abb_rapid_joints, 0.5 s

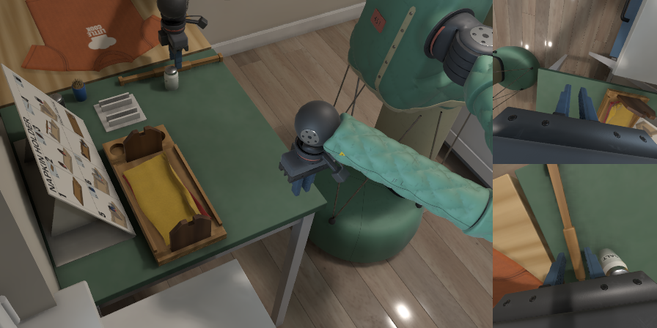R joints 85 61 -87 117 87 -90 59, 682 -306 43, 0 -1 -100, 5 100 -1, 36. L joints 90 66 -76 119 96 -101 -37, 655 356 183, 0 -1 -100, 100 1 0, 16. Torso joints 532. Base. Camera 1145 901 1129, -34 -54 -77, -88 46 6
T_ROB_R: MoveAbsJ [85.0,61.1,-86.8,117.0,86.9,-90.3,58.8], vmax, fine, tool0;
T_ROB_R: g_MoveTo 35.7;
T_ROB_L: MoveAbsJ [89.9,66.3,-76.3,118.5,96.1,-101.2,-36.7], vmax, fine, tool0;
T_ROB_L: g_MoveTo 15.9;
Set_torso [531.7];
Set_base [0.0,0.0,0.0];

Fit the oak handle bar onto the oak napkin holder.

T_ROB_R: MoveAbsJ [83.4,61.0,-87.9,116.9,85.0,-88.2,58.8], vmax, fine, tool0;
T_ROB_L: MoveAbsJ [89.9,66.4,-76.3,118.6,96.1,-101.2,-36.6], vmax, fine, tool0;
